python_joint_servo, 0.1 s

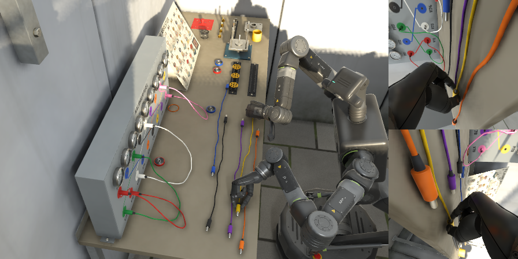R joints 145 11 -122 118 79 -104 82, 487 -160 12, -1 -77 -64, 100 -6 5, 2, tips 14 35 124, 16 59 125, 6 43 71, -10 40 63, -21 39 57. L joints 117 61 -95 129 37 -107 38, 518 360 12, 7 77 -64, -100 6 -5, 3, tips 14 -34 124, 16 -60 125, 7 -43 66, -10 -40 59, -21 -40 53. Torso joints 112. Base. Camera 557 1144 1182, 11 -70 -71, -99 -16 0
right.servo_j([2.536, 0.197, -2.125, 2.060, 1.373, -1.813, 1.429])
right.gripper.move(0.002)
right.move_thumb(0.014, 0.035, 0.124)
right.move_index(0.016, 0.059, 0.125)
right.move_middle(0.006, 0.043, 0.071)
right.move_ring(-0.010, 0.040, 0.063)
right.move_little(-0.021, 0.039, 0.057)
left.servo_j([2.049, 1.057, -1.660, 2.249, 0.647, -1.864, 0.667])
left.gripper.move(0.003)
left.move_thumb(0.014, -0.034, 0.124)
left.move_index(0.016, -0.060, 0.125)
left.move_middle(0.007, -0.043, 0.066)
left.move_ring(-0.010, -0.040, 0.059)
left.move_little(-0.021, -0.040, 0.053)
torso.move(0.112)
base.move(0.000, 0.000, 0.000)

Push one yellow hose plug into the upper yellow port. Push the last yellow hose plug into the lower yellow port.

right.servo_j([2.545, 0.200, -2.116, 2.060, 1.382, -1.816, 1.421])
right.gripper.move(0.000)
right.move_thumb(0.018, 0.060, 0.113)
right.move_index(0.021, 0.033, 0.113)
right.move_middle(0.006, 0.043, 0.069)
right.move_ring(-0.010, 0.040, 0.060)
right.move_little(-0.020, 0.039, 0.055)
left.servo_j([2.058, 1.055, -1.652, 2.247, 0.658, -1.869, 0.659])
left.gripper.move(0.000)
left.move_thumb(0.016, -0.044, 0.121)
left.move_index(0.018, -0.049, 0.122)
left.move_middle(0.007, -0.044, 0.064)
left.move_ring(-0.010, -0.041, 0.059)
left.move_little(-0.021, -0.041, 0.052)
